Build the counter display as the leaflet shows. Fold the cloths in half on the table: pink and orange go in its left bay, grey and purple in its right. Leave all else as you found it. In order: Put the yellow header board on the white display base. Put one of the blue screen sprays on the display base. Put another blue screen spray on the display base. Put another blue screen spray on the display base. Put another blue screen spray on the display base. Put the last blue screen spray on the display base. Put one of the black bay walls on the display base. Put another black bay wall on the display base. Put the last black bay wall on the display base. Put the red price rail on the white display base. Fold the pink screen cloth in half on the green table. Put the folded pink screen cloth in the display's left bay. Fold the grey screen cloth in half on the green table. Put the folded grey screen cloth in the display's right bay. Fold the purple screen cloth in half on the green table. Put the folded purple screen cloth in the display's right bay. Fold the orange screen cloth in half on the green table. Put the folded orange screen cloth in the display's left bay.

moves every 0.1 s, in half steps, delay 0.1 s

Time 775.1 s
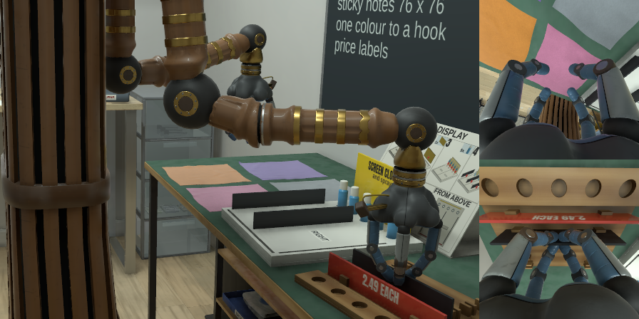C513 R582623546500600500525500597008t500484677i514498678m499512678r488500678e479545561 L510594731500600500600500510060t500540679i540500679m500460679r460500679e425546675

R498486500
R498480500
R498472500
R498464500t500511494i482505489m502481488r520499487
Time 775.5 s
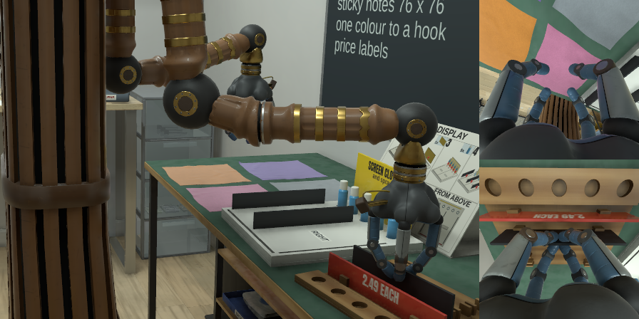C513 R582620546500600500525500597008t500484677i514498678m499512678r488500678e479545561 L510594731500600500600500510060t500540679i540500679m500460679r460500679e425546675

R498456500t500513492i480505487m502478485r523499485
R498450502t500515491i477505485m502476483r526498482
R496450506500496500500t500515490i476506483m502474481r527498481
R493458512500490500500i476506484m502474482
